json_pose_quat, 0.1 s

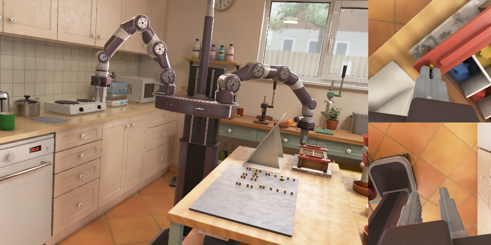R 319 -434 262, 0 0 -100, 0 -100 0, 27. L -253 605 114, 0 0 -100, 76 65 0, 3. Base. Camera 1740 576 486, -92 -34 -18, -36 93 10
{"right": {"position": [0.319, -0.434, 0.262], "rotation": [0.002, -1.000, 0.002, -0.002], "gripper": 0.027}, "left": {"position": [-0.253, 0.605, 0.114], "rotation": [0.002, 0.421, 0.907, 0.001], "gripper": 0.003}, "base": [0.000, 0.000, 0.000]}

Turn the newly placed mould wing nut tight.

{"left": {"position": [-0.253, 0.607, 0.114], "rotation": [0.002, 0.634, 0.773, 0.001], "gripper": 0.000}}
